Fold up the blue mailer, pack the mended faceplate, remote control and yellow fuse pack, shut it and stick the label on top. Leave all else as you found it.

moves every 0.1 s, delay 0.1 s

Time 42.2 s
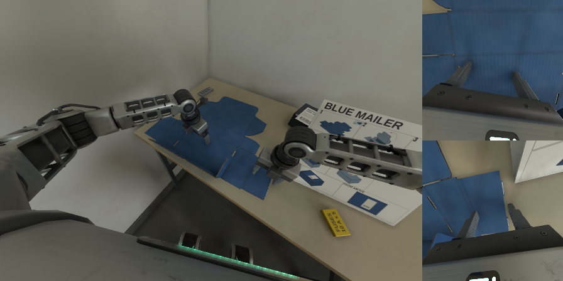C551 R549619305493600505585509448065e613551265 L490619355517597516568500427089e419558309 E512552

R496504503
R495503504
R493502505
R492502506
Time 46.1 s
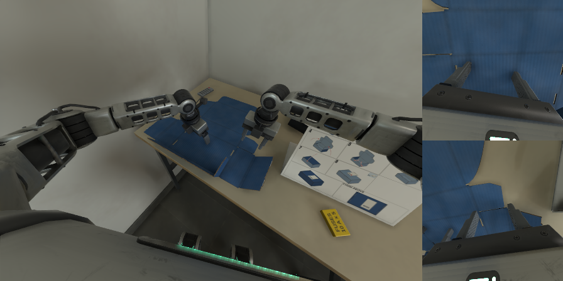C551 R542614338493600505585508447065e594549284 L490619355517597516569500427090e419558309 E512552

R500515502
R499510501
R498507502
R496505503
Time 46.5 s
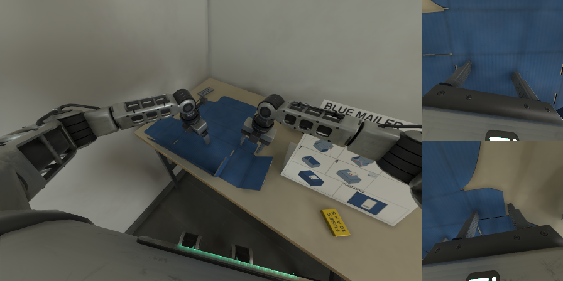C551 R542619339493600505585508447065e592551284 L490619355517597516569500427090e419558309 E512552

R495503504
R494502505500500501500
R493502505
R493501504
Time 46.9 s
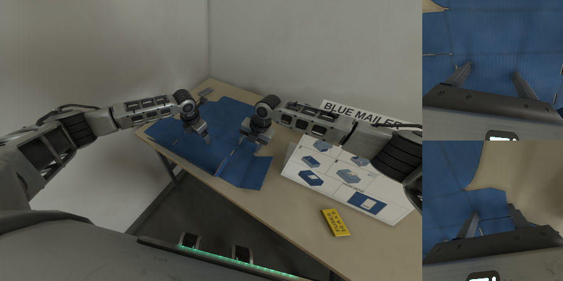C551 R541620340494600504585507447066e590552285 L489619355517597516569500427090e419558309 E512552

hold
R494500504
R494499504
R494497504
R493494504
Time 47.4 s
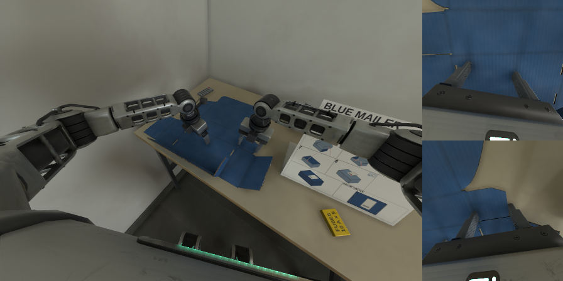C551 R541620340495600503585506447066e590551285 L489619355517597516569500427090e419558309 E512552

R493491504
R492488505
R490485506
R488483507
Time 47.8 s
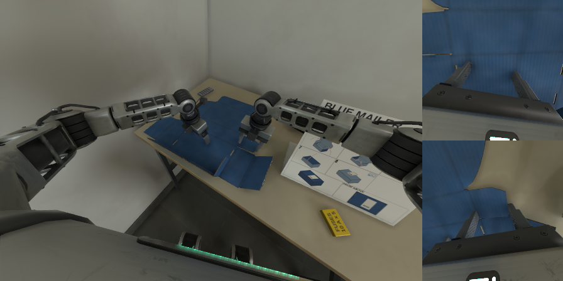C551 R540616341495600504584506447066e590550286 L489619355517597516569500427090e419558309 E512552

R485482508
R482481510
R478483512
R475487514
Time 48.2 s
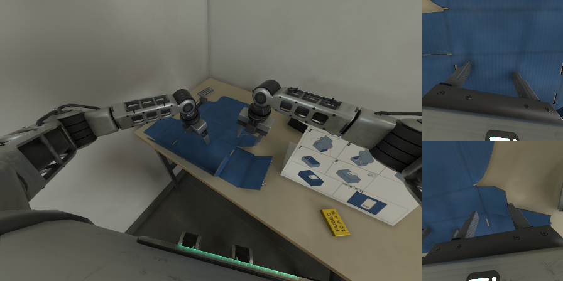C551 R536607343495600504585506447066e587546289 L489619355517597517569500427090e419558309 E512552

R472492516
R471498518502500503496e476496510
R473504521506500503500
R478510523510501503500
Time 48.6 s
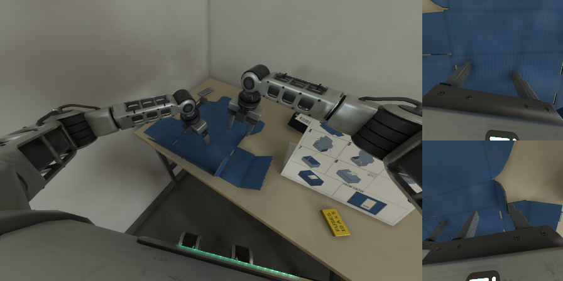C551 R526601350494600505584508447062e576543294 L490619355517597517569500427090e419558309 E512552

R486514520513502502500
R493515514515502501500
R489507509515502502500
R488506508514502502500
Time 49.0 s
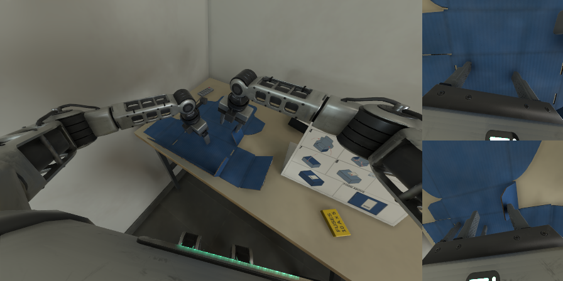C551 R519605356493597524583519448062e576546293 L489619355517597516569500427090e419558309 E512552

R487514508
R487521508503500501500
R490522507
R494519505
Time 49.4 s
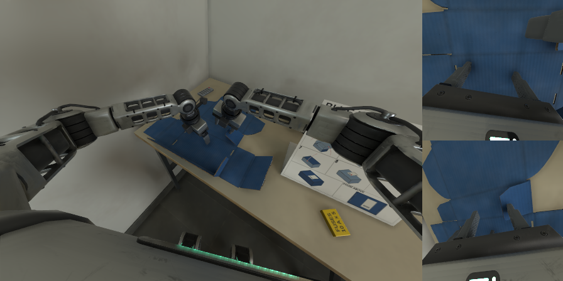C551 R514611359492594534582526449062e571550293 L490619355517597516569500427090e419558309 E512552

R497511503
hold
hold
R501494496e506493502 L502504496
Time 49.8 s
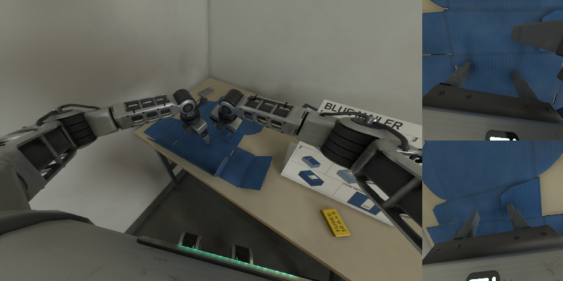C551 R513615360492594534582526449062e570551293 L489619355517597516569500427090e419558309 E512552

R502487490499500499511 L500496497
R500488482496500496500 L492490503
R496495475493500492514 L483484511500499500494
R492501472492500490500 L475483521497497501500
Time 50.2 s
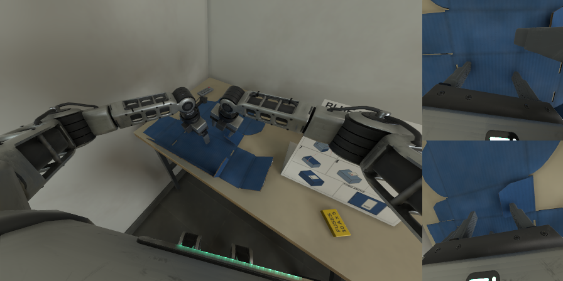C551 R513610354496595531583520448086e571547294 L487616355516597515569500427089e416556309 E512552

R491505472491500489506 L472484531494494502490
R491509478492499491500 L473488538491491503500
R492513486494500494500 L476492541490489503492
R495513494497500497500 L481497536490489503500
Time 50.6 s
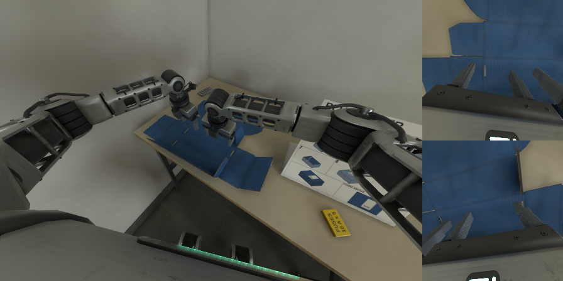C551 R509613343509598519585502448093e563548295 L476610369512599507576495435067e423551313 E512552

R496512500 L484501530492490503500
R497510502 L487506524494492503500
R499509501 L492515515496495502500
R500508500 L497520507
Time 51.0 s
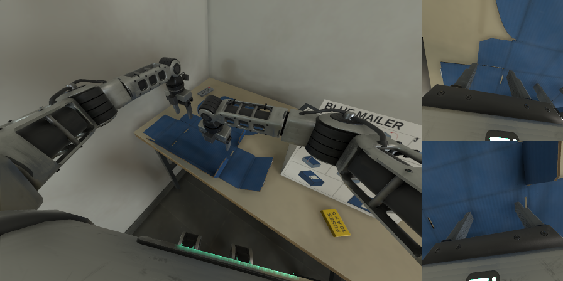C551 R507618343511598518585500447093e560550294 L469611381508600496584491447067e438548318 E512552

R500507500 L499514503
R499507499 L499505501500500501500
R499510498
R498513497
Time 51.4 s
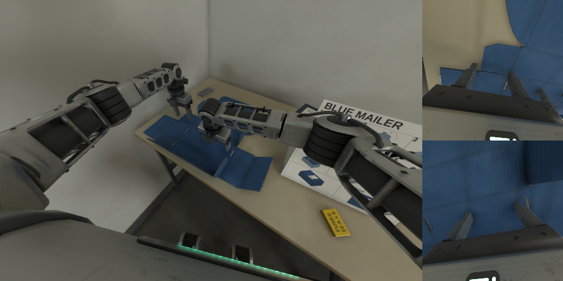C551 R507619343511598518585500447093e560551294 L469616383508600495585491448067e441549319 E512552

hold
hold
hold
hold
L500502502
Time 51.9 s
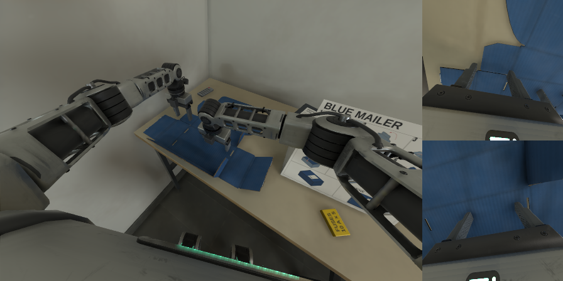C551 R507619344512598519585500447093e560551294 L469616383507600495585491448067e441549319 E512552

hold
L500502502
hold
hold
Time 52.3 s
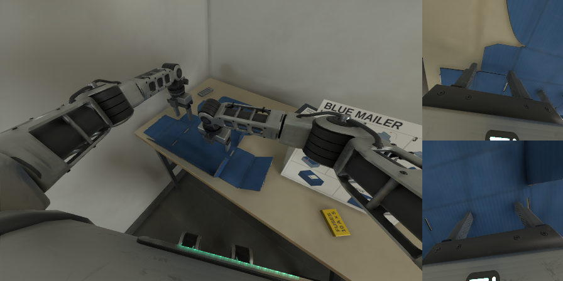C551 R507619344512598519585500447093e560551295 L469616383507600495585491448067e442549319 E512552

R498513498 L500505501
R499513499 L500510501
L501511500500500500500
R500513500 L502508500
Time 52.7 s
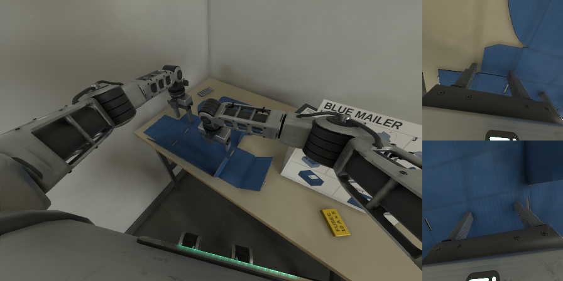C551 R507619344511598519585500447093e560551295 L469619383507600495585491447067e443550319 E512552

L503505499
L504503498
L505503497
L505503498
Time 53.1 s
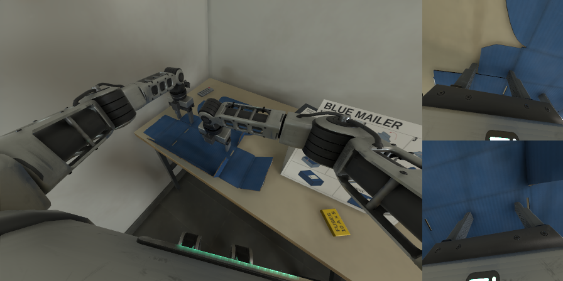C551 R507619344511598518585500447093e560551295 L470620382507600496585492448067e442551318 E512552

L505502498
hold
L504501499499500499497
L504500499499500499497
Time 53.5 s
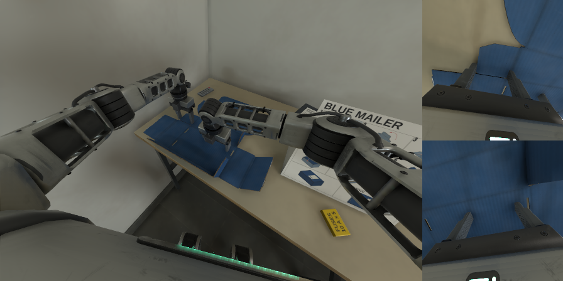C551 R508619344511598518585500447093e560551295 L471620382506600497585493448066e442551318 E512552

L504498499
L505496499
L505493498
L506491498
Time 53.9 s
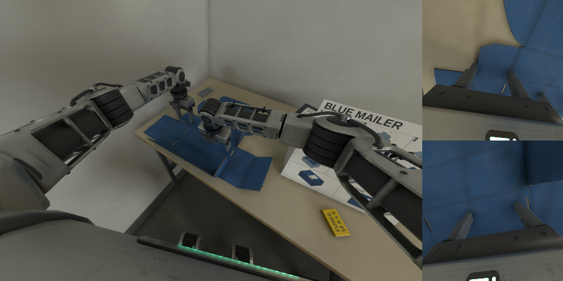C551 R508619344511598518585500447093e560551295 L471617382506600497585493448066e441550318 E512552

L507488497
L509486496
L513484494
L516483492e494493501
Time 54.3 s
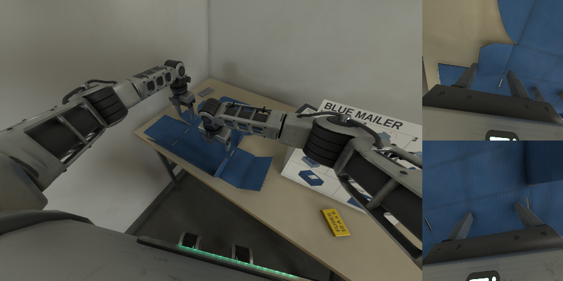C551 R508619344511598518585500447093e560551295 L473611381506600497585494448066e438548318 E512552

L520485491e497493502
L524488490498500498497
L528492488
L533497487499501496500
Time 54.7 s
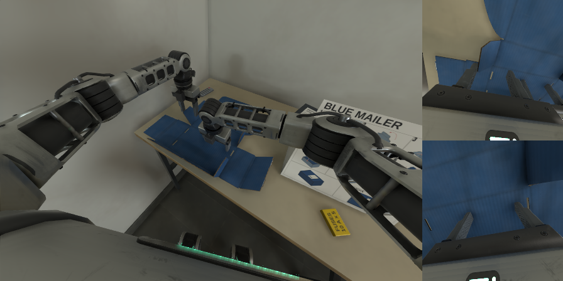C551 R508619344511598518585500447093e560551295 L480603377505600497586494449064e437546320 E512552

L536503490501501492500
L536509494502501489500
L527515496503500486500
L518517497505499484500
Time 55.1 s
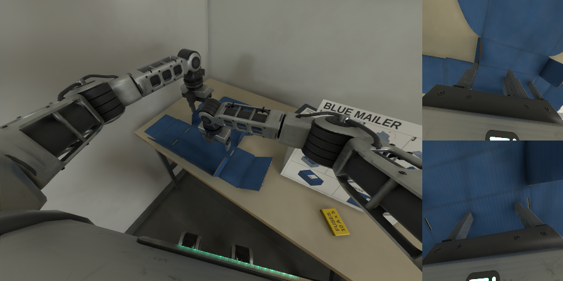C551 R507619344511598519585500447093e559551295 L493601372516599500585486449062e436548319 E512552

R500514499 L510518497505498485500
L509517496504499486500
L513514494503499491500
L513520493
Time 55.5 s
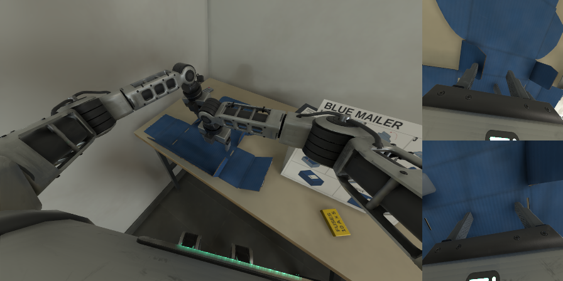C551 R507619344511598518585500447093e560551295 L498607369533594507583475450063e429556314 E512552

L511523495500500499500
L506520497
L503511499
L501505501
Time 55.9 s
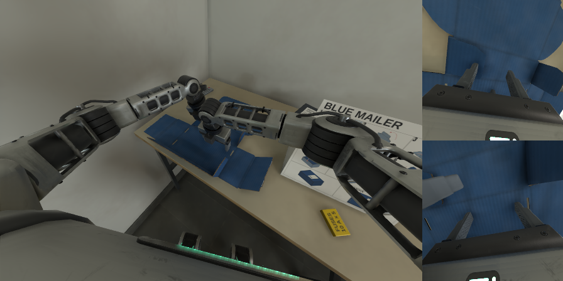C551 R507619344511598518585500447093e560551295 L501615367534594508582474450063e431559313 E512552

hold
hold
L500489502
L500475502e495487505
L500461501
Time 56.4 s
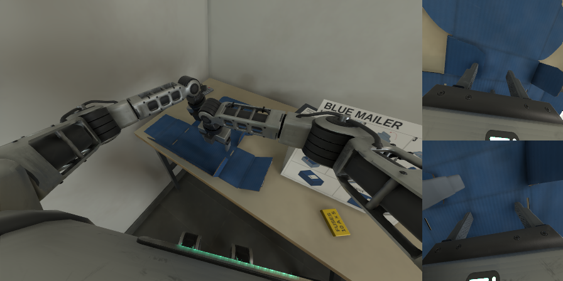C551 R507619344511598518585500447093e560551295 L501611367534594508583474450063e430557314 E512552

L499456500500502500495
L493462497503506502500
L486475493505511503496
L482490491506515504500
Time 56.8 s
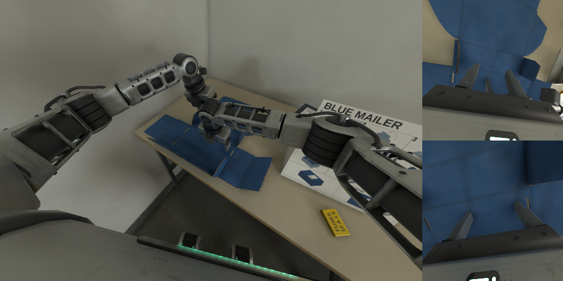C551 R507619344511598518585500447093e560551295 L499594366533594509580478444054e425550315 E512552

L481500490507517505495
L481505489507517505500
L481505490507516505496
L481505490507516505500
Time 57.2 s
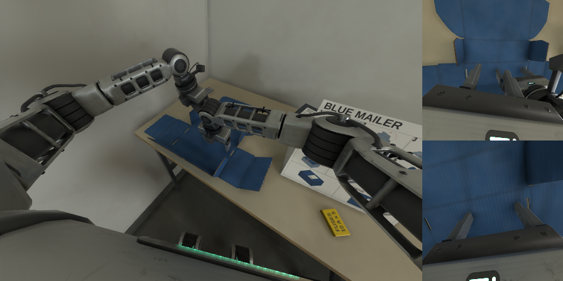C551 R507619344511598518585500447093e560551295 L492593362529595512566489426049e418550313 E512552

L480505490507516505495
L480505490507516505500
L481504490507516505496
L482504490507517505500
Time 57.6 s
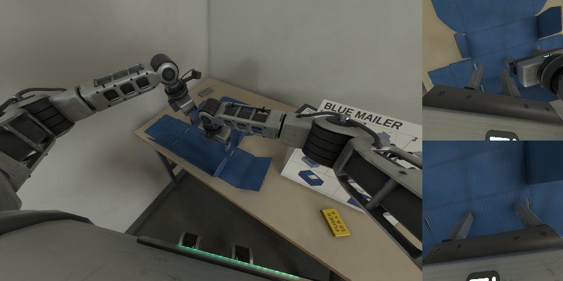C551 R507619344511598518585500447093e560551295 L482594356525595517544504410036e407549307 E512552

L481505490507517505496e480493488
L481505490507516505500
L481503490508516505495
L481504490507516505500
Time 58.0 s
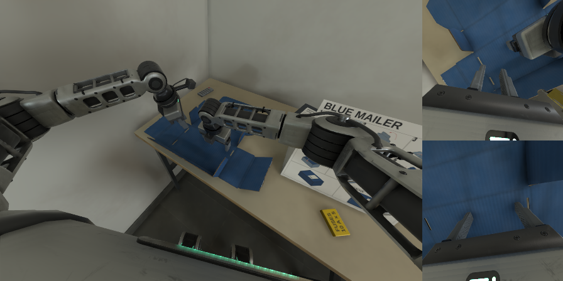C551 R507619344511598518585500447093e560551295 L474596351522595522519518404027e399546301 E512552

L481504490507516505496
L482505490507516505500
L482505490507516505495
L481504491508516505500
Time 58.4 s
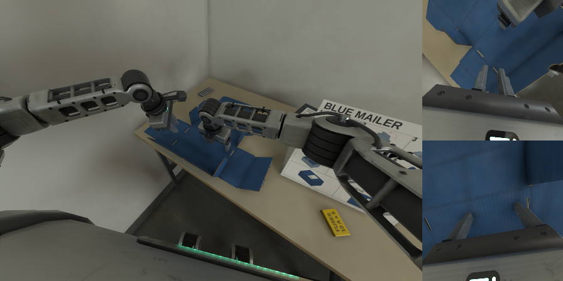C551 R507619344511598518585500447093e560551295 L466597346521594528494530405018e391543294 E512552

L481504490507516505496
L482504490507516505500
L482503490507516505496
L481504490507516505500
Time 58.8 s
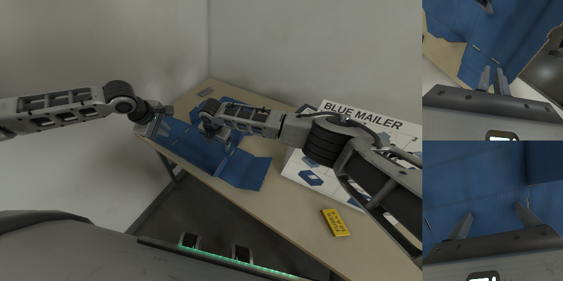C551 R507619344511598518585500447093e560551295 L458598341522592534468539414010e383539285 E512552

L482504490507515504500
L481505492504510503500
L480507494
L475510494
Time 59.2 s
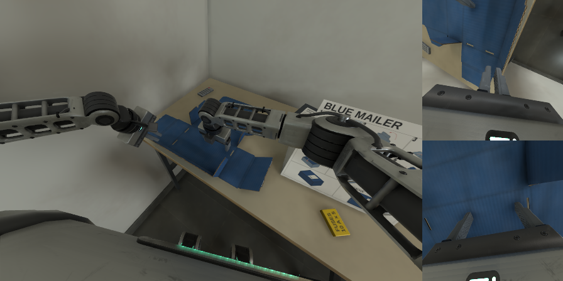C551 R507619344511598518585500447093e560551295 L450599337523590537451544425010e378534276 E512552

L471513494
L477518498
L487524504
L497526508
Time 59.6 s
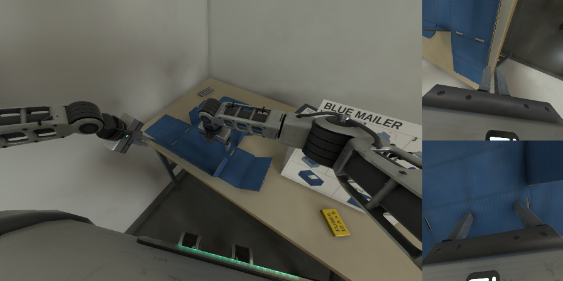C551 R507619344511598518585500447093e560551295 L440606335523590537451544424010e376531271 E512552

L504522511
L506511514
L507500516500500500508
L509494516
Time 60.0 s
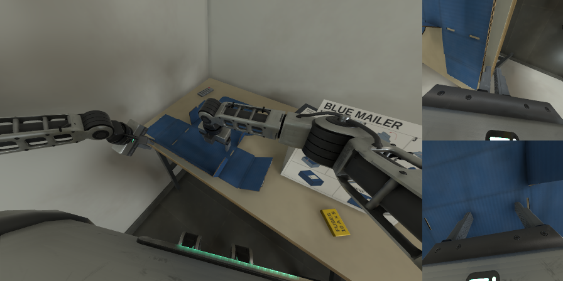C551 R507619344511598518585500447093e560551295 L441613339523590537451544424012e378536276 E512552

L511493514500500500519
L514494510
L517495504500500499512
L521496498
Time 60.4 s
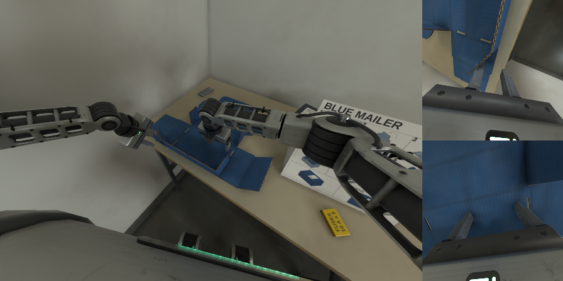C551 R507619344511598518585500447093e560551295 L446610344523590537451543424048e381539280 E512552

L523497494
L523499491500500500500
L522501489500500500493e507505510
L521502487
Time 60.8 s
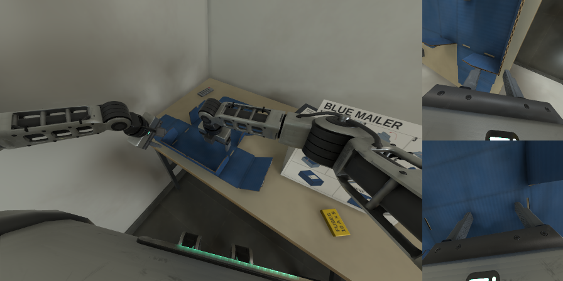C551 R507619344511598518585500447093e560551295 L456608340524590537452544424048e384541284 E512552

L518503486500500500480
L514505485
L510505486499500500489
L506505489
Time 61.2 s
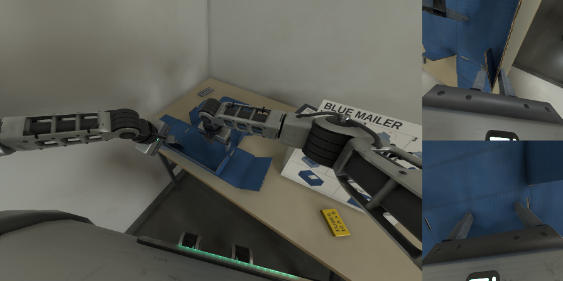C551 R507619344511598518585500447093e560551295 L463609334524590537452544424016e385544286 E512552

L504504493
L502503496
hold
L499502501500500500500
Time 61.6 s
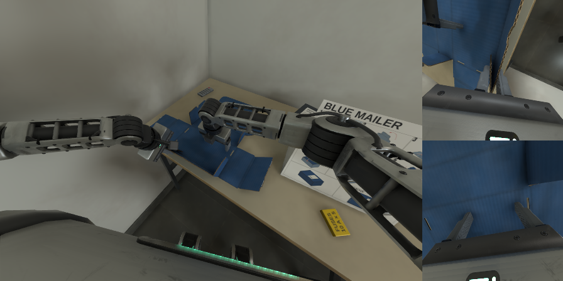C551 R507619344511598518585500447093e560551295 L464610330524590537452544424015e385545286 E512552

hold
hold
R501514500 L496491498500500500503
R502514500 L494481495500500500511
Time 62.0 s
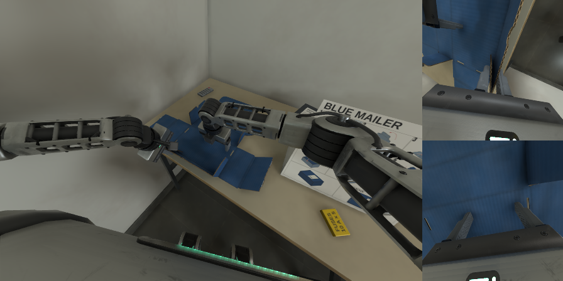C551 R507619344511598518585500447093e560551295 L464610330524590537452544424015e385544285 E512552

R503515501 L494472496499500501500
R504515501 L496470501497500501515
L503477519496500502500
L511487537494500504516
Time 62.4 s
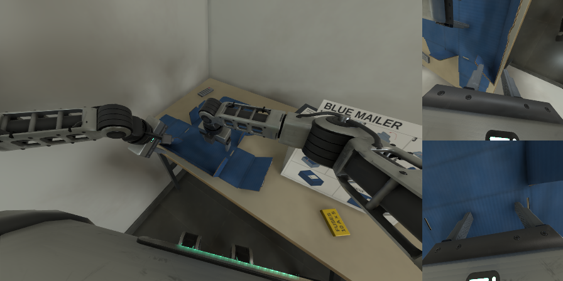C551 R508619344511598518585500447093e560552295 L462598330523591535451542423042e384540286 E512552

L516491545493500504500
L517492545493500504515
L516497545494500504500
L516501546494500504516e537502533
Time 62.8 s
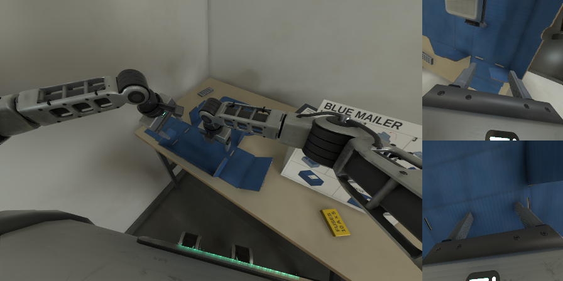C551 R508619344511598518585500447093e560552295 L469593348517595526449531420073e398544301 E512552

L516506546494500504500e538500530
L516510545494500504515
L516513544494500504500
L515515542495500504505
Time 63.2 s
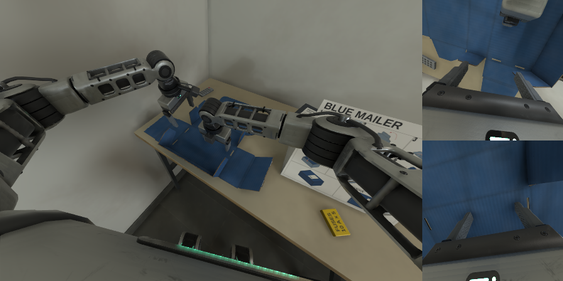C551 R508619344511598518585500447093e560551295 L476596367511598517447520417104e417544314 E512552

L510522532497500503500
L506528521498500502500
L502530510
L499528503
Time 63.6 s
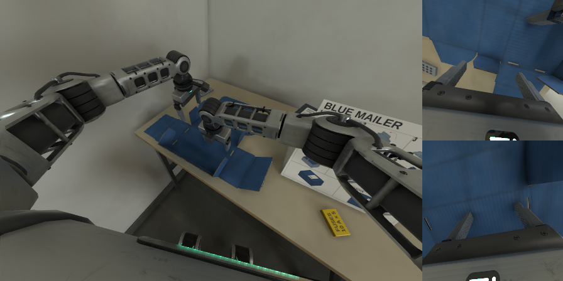C551 R508619344511598518585500447093e560551295 L480605378508599511446513417109e430547318 E512552

L495517496500499501500
L493505491499499501500
L492494490497500502500
L491490487494500504500
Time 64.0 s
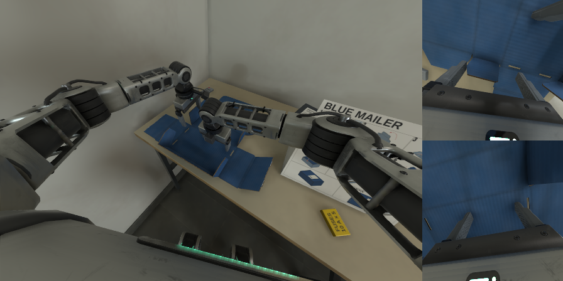C551 R507619344511598517585500447093e560551295 L479609377507599511447514416109e428548317 E512552

L489488485492500505500
L488487484492500505500
L486490482492500505500
L485496479491500505500
